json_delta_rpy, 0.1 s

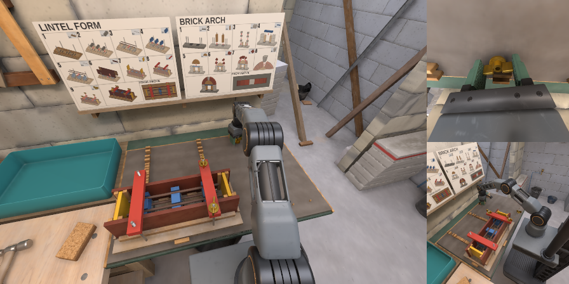R 652 -114 49, 0 -1 -100, -27 96 -1, 51. Base. Head -12 44. Camera 21 149 677, 70 -15 -69, -21 -98 0

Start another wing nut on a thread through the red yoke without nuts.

{"arm": {"position": {"x": -7.3, "y": 15.3, "z": 16.6}, "rotation": {"roll": 0.0, "pitch": -0.1, "yaw": 3.2}, "grip": 0.44}}
